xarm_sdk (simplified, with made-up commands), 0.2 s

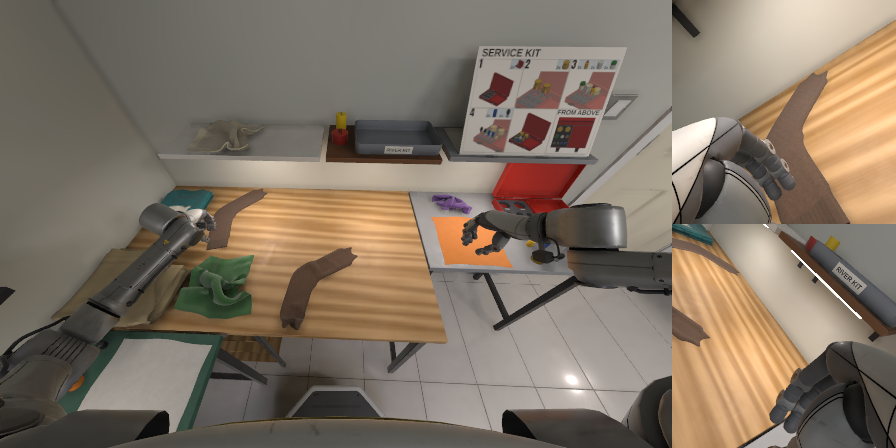R 495 -378 243, 8 5 -100, 86 50 9, 20, tips 16 32 134, 25 68 135, 6 69 136, -11 70 131. L 661 469 94, 4 1 -100, -99 -15 -4, 40, tips 14 -23 134, 25 -79 135, 7 -79 135, -11 -79 131. Base. Head 0 48. Camera 133 -1 737, 67 0 -75, 0 -100 0
right.set_servo_cartesian([495.0, -377.5, 242.8, 174.9, 0.0, 120.4])
right.set_gripper_position(165)
right.move_thumb(15.6, 32.4, 134.4)
right.move_index(24.5, 68.2, 134.8)
right.move_middle(6.4, 69.2, 135.5)
right.move_ring(-11.4, 69.7, 131.0)
left.set_servo_cartesian([660.6, 468.8, 94.2, -177.7, 0.0, -81.4])
left.set_gripper_position(330)
left.move_thumb(14.0, -22.5, 133.9)
left.move_index(24.9, -78.9, 135.4)
left.move_middle(6.5, -78.9, 135.3)
left.move_ring(-11.2, -79.5, 131.3)
base.move(0.0, 0.0, 0.0)
head.move(-0.1, 48.1)

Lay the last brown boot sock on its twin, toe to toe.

right.set_servo_cartesian([495.4, -377.4, 242.7, 174.9, -0.1, 120.4])
right.set_gripper_position(164)
right.move_thumb(15.4, 32.0, 134.6)
right.move_middle(6.1, 70.0, 135.3)
left.set_servo_cartesian([676.2, 478.3, 71.1, -178.9, -0.1, -80.7])
left.set_gripper_position(331)
left.move_thumb(13.8, -22.2, 134.2)
left.move_index(24.9, -79.3, 135.5)
left.move_middle(6.7, -79.0, 135.6)
base.move(0.0, -0.1, 0.0)
